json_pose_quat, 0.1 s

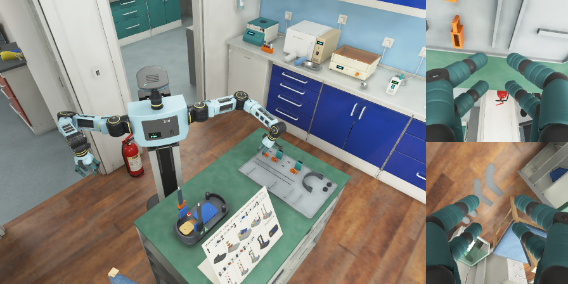R 252 -400 234, 0 0 -100, 26 97 0, 37, tips 19 -27 132, 19 27 131, -19 27 131, -19 -27 131. L 225 591 106, -25 -22 -94, 62 -78 1, 20, tips 19 18 131, 19 -18 131, -19 -18 131, -19 18 131. Base. Camera 1357 -38 1314, -72 20 -67, 27 96 -1
{"right": {"position": [0.252, -0.400, 0.234], "rotation": [0.001, 0.130, 0.992, 0.001], "gripper": 0.037, "thumb": [0.019, -0.027, 0.132], "index": [0.019, 0.027, 0.131], "middle": [-0.019, 0.027, 0.131], "ring": [-0.019, -0.027, 0.131]}, "left": {"position": [0.225, 0.591, 0.106], "rotation": [0.062, 0.931, 0.324, -0.158], "gripper": 0.020, "thumb": [0.019, 0.018, 0.131], "index": [0.019, -0.018, 0.131], "middle": [-0.019, -0.018, 0.131], "ring": [-0.019, 0.018, 0.131]}, "base": [0.000, 0.000, 0.000]}

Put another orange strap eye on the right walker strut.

{"left": {"position": [0.199, 0.642, 0.078], "rotation": [0.044, 0.952, 0.260, -0.158]}}
